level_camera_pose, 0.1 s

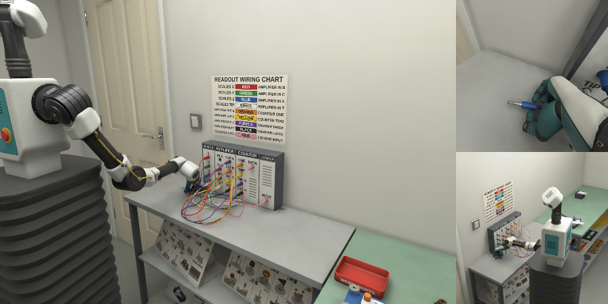R -214 599 1345, -40 88 24, 55 2 83, 10, tips 17 30 106, 18 64 107, 6 44 74, -10 40 67, -21 39 60. Base. Camera 595, -1 28 96, 100 2 0
R446650586460588524555502583010t500500500i500500500m500500500r500500500l500500500 B500500500

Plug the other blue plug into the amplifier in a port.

R446650586459588524555502583003t500505500i500496500
